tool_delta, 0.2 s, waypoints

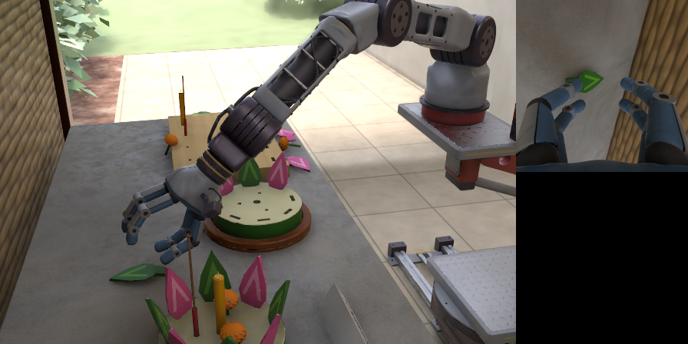R -190 493 788, -69 69 -24, -61 -73 -31, 54, tips 18 -35 147, 18 35 147, -18 35 147, -18 -35 147. Base. Camera 1379, -1 43 90, 100 2 0

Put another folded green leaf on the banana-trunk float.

R499504503504504534501t500500500i500501500m500500500r500500500 B500499500
